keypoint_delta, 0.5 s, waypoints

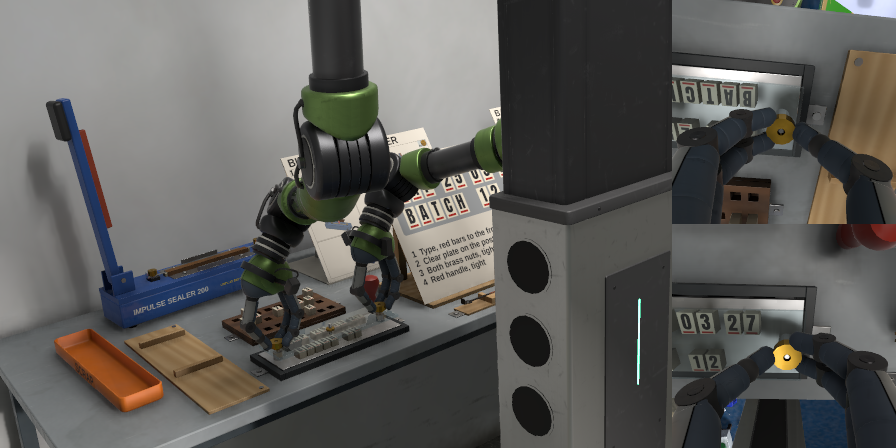R 28 560 1388, 1 100 0, 75 0 66, 13, tips 0 -15 144, 12 13 146, -12 16 146. L -155 560 1260, 1 100 -1, -82 0 -57, 13, tips 0 15 144, 12 -15 146, -12 -14 145. Base. Camera 605, -2 28 96, 100 9 0

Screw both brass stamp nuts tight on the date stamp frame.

R500499500512501506488501494t500520491i500487495m500482492 L500500500510501507490501493t500481492i500515493m500515494 B500500500
